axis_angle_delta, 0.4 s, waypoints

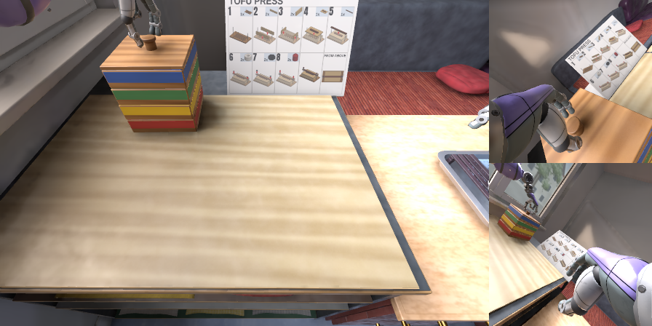R 456 -414 189, 45 22 -86, 77 38 50, 50, tips 15 15 124, 24 79 126, 6 79 125, -10 40 66. L 758 234 243, 8 -1 -100, -94 34 -8, 46, tips 15 -16 124, 23 -77 125, 6 -77 125, -10 -41 66. Base. Head 0 50. Camera 197 0 435, 64 0 -77, 0 -100 0

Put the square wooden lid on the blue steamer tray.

right position: 0.0 0.0 0.0; gripper: 5.0; thumb: 0.0 0.0 0.0; index: 0.0 0.0 0.0; middle: 0.0 0.0 0.0; ring: 0.0 0.0 0.0
left position: -0.7 0.0 2.6; rotation: -0.45 -0.89 -0.05 1.1; gripper: 5.9; thumb: 0.0 0.7 0.0; index: 0.0 -0.7 0.0; middle: 0.0 -0.7 0.0; ring: 0.0 0.0 -0.1
base: 0.0 0.0 0.0
head: -0.1 0.0
